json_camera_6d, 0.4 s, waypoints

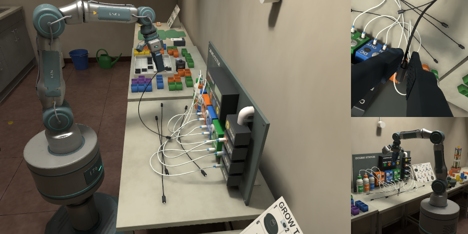R -72 -228 1214, 24 83 50, -31 -42 85, 11. Base. Camera 849, 1 -83 -56
{"arm": {"position": [-0.072, -0.228, 1.214], "rotation": [-0.919, 0.363, -0.155, -0.311, -0.423, 0.851], "gripper": 0.011}, "base": [0.000, 0.000, 0.000]}

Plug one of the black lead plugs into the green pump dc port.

{"arm": {"position": [-0.002, -0.099, 1.172], "rotation": [-0.953, 0.280, -0.112, -0.203, -0.323, 0.925], "gripper": 0.000}, "base": [0.000, 0.000, 0.000]}
